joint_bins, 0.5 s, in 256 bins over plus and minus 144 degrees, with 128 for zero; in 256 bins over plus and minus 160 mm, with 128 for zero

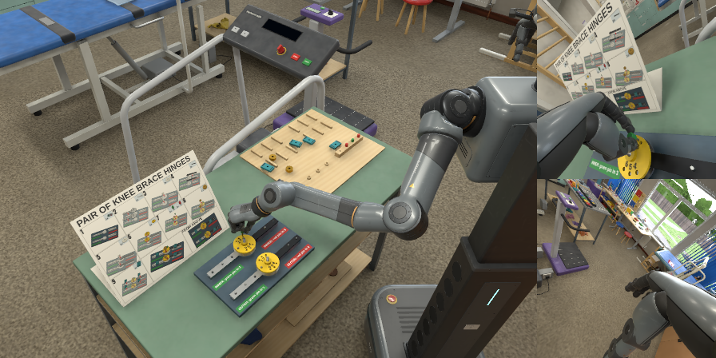R joints 86 79 -53 120 -102 99 -102, 472 -154 475, 0 -1 -100, 94 -34 0, 96, tips 17 -13 122, 29 106 123, 6 107 125, -18 107 121. L joints -53 27 41 96 25 -44 48, 27 753 94, -1 5 -100, -14 -99 -5, 1, tips 18 -33 124, 24 -56 125, 6 -44 65, -13 -42 58. Torso joints 770. Base. Camera -823 680 1142, 72 -1 -70, -1 -100 0

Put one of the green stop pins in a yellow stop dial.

128 128 128 128 128 128 128 255 128 128 128 128 128 128 128 128 128 128 128 128 128 128 128 128 127 128 128 0 127 128 128 128 128 128 128 128 129 128 128 128 128 128 128 128
